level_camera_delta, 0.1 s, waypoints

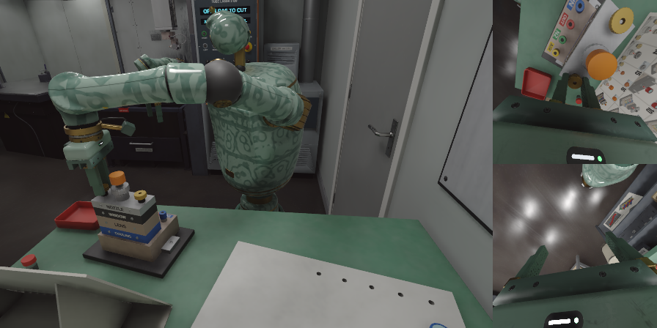R -410 311 1126, 0 100 0, 61 0 -79, 110. L -343 309 524, 0 100 0, 6 0 -100, 24. Base. Camera 497, -1 44 90, 100 2 0

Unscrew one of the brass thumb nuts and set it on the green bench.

R500500501 L500500501500503500510 B500500500
